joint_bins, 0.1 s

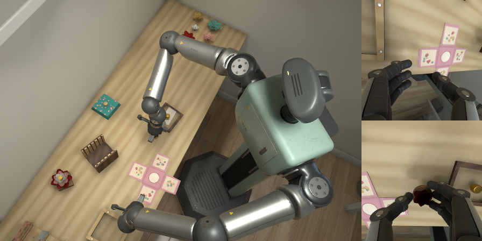R joints 55 59 -85 114 -73 -28 -86, 388 -289 77, 2 -1 -100, -69 -72 0, 36, tips 0 -26 145, 23 19 146, 0 28 147, -23 20 146. L joints 91 3 -138 59 -34 45 -151, 576 22 118, -27 -29 -92, -63 -67 40, 40, tips 0 30 145, 23 -28 146, 0 -28 146, -23 -28 146. Torso joints 909. Base. Camera 628 201 1494, -25 -33 -91, -92 38 12

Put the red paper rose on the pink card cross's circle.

136 115 119 123 127 130 138 42 128 128 128 128 128 128 128 128 128 128 128 128 128 128 128 128 128 128 128 82 128 128 128 128 128 128 128 128 128 128 128 128 128 128 128 128
